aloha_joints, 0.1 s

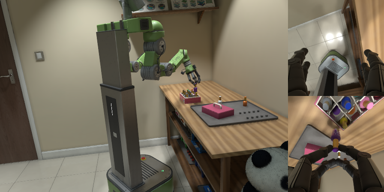R joints -17 -23 96 36 24 -140 48, 498 -198 172, 10 -46 -88, 98 21 0, 9, tips 18 -13 146, 18 12 146, -18 5 144, -18 -7 144. L joints 20 -17 90 40 121 147 -131, 474 342 147, 0 0 -100, 62 -79 0, 126, tips 18 74 147, 18 -74 147, -18 -74 147, -18 74 147. Torso joints 658. Base. Camera -867 -1296 581, 58 77 -27, 78 -62 -8
[0.353, -0.303, 1.565, 0.698, 2.110, 2.560, -2.288, 1.00, 0.018, 0.074, 0.147, 0.018, -0.074, 0.147, -0.018, -0.074, 0.147, -0.018, 0.074, 0.147, -0.288, -0.395, 1.682, 0.624, 0.414, -2.439, 0.837, 0.07, 0.018, -0.013, 0.146, 0.018, 0.012, 0.146, -0.018, 0.005, 0.144, -0.018, -0.007, 0.144, 0.658, 0.000, 0.000, 0.000]

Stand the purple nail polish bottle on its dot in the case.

[0.353, -0.303, 1.565, 0.698, 2.110, 2.561, -2.288, 1.00, 0.018, 0.074, 0.147, 0.018, -0.074, 0.147, -0.018, -0.074, 0.147, -0.018, 0.074, 0.147, -0.356, -0.361, 1.663, 0.569, 0.424, -2.436, 0.917, 0.00, 0.018, -0.002, 0.141, 0.018, -0.004, 0.139, -0.018, -0.004, 0.139, -0.018, 0.003, 0.139, 0.658, 0.000, 0.000, 0.000]
